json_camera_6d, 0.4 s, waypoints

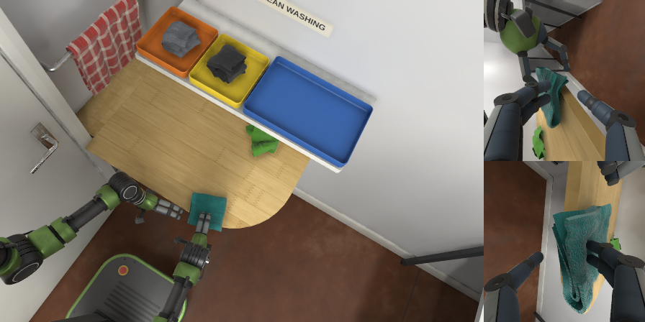R -142 237 1283, 8 -52 85, 20 -83 -52, 65, tips 0 -41 146, 12 41 147, -12 41 147. L -245 196 1255, 78 46 42, -54 16 83, 39, tips 0 29 145, 12 -28 147, -12 -28 147. Base. Camera 1284, 11 -36 -93
{"right": {"position": [-0.142, 0.237, 1.283], "rotation": [-0.976, -0.216, -0.036, 0.202, -0.827, -0.525], "gripper": 0.065, "thumb": [0.000, -0.041, 0.146], "index": [0.012, 0.041, 0.147], "middle": [-0.012, 0.041, 0.147]}, "left": {"position": [-0.245, 0.196, 1.255], "rotation": [-0.309, 0.874, -0.377, -0.541, 0.165, 0.825], "gripper": 0.039, "thumb": [0.000, 0.029, 0.145], "index": [0.012, -0.028, 0.147], "middle": [-0.012, -0.028, 0.147]}, "base": [0.000, 0.000, 0.000]}

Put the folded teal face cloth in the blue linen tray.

{"right": {"position": [-0.148, 0.240, 1.283], "rotation": [-0.972, -0.234, -0.025, 0.212, -0.824, -0.525], "gripper": 0.062, "thumb": [0.000, -0.042, 0.146], "index": [0.012, 0.038, 0.146], "middle": [-0.012, 0.038, 0.147]}, "left": {"position": [-0.245, 0.196, 1.254], "rotation": [-0.309, 0.873, -0.377, -0.541, 0.165, 0.825], "gripper": 0.040, "thumb": [0.000, 0.028, 0.145], "index": [0.012, -0.028, 0.147], "middle": [-0.012, -0.028, 0.147]}, "base": [0.000, 0.000, 0.000]}
